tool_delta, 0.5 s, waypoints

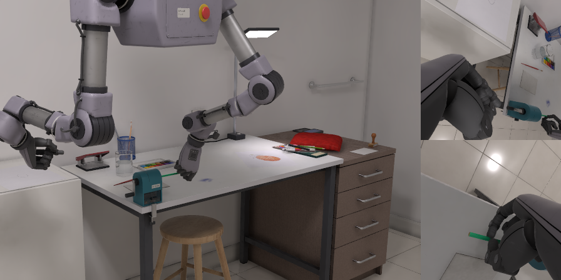R -101 575 1987, -52 59 62, 8 76 -65, 0, tips 14 44 108, 22 58 110, 5 45 63, -12 43 56, -28 41 51. L -464 435 1693, 85 26 46, 50 -69 -53, 0, tips 21 -44 80, 20 -47 125, 5 -44 74, -11 -40 67, -27 -38 59. Base. Camera 660, 0 22 97, 100 -1 0

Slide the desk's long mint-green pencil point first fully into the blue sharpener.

R488504500t506514491i499485490m500500500r500500500l500500500 L500500500t500500500i500500500m500500501r500500500l500500500
